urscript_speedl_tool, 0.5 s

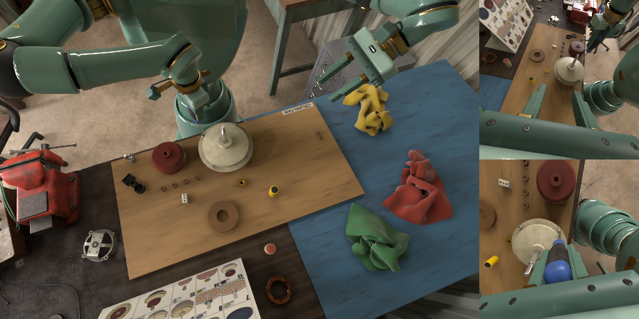R -126 585 386, -1 100 0, -62 0 78, 29. L 206 441 359, -67 70 -23, -33 0 95, 45. Base. Camera 801, 0 93 38, 100 0 0

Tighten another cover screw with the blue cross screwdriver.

speedl(in_tool([-0.002, 0.004, 0.000, 0.00, 0.01, 2.00]), a=5) # right
rq_move(211) # right
speedl(in_tool([0.000, 0.000, 0.000, 0.00, 0.00, 0.00]), a=5) # left
rq_move(150) # left
set_base([0.000, 0.000, 0.000])
